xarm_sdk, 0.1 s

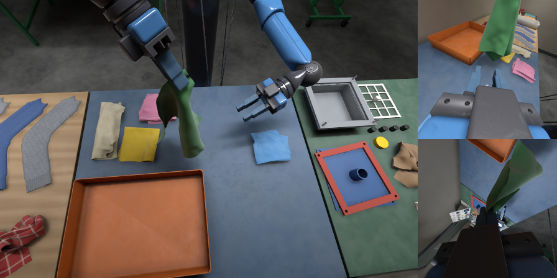R 488 -34 400, 32 51 -80, -64 -50 -58, 5. L 433 147 198, 43 -83 -34, -89 -46 -1, 29. Base. Camera 738 10 704, -39 5 -92, 0 100 6
right.set_servo_cartesian([487.9, -33.6, 400.1, -144.2, 9.6, -45.2])
right.set_gripper_position(49)
left.set_servo_cartesian([432.8, 147.3, 198.3, -179.0, -69.9, -63.5])
left.set_gripper_position(264)
base.move(0.0, 0.0, 0.0)

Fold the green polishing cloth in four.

right.set_servo_cartesian([487.5, -33.7, 399.9, -144.2, 9.6, -45.2])
right.set_gripper_position(0)
left.set_servo_cartesian([432.6, 147.5, 198.4, -179.0, -69.9, -63.5])
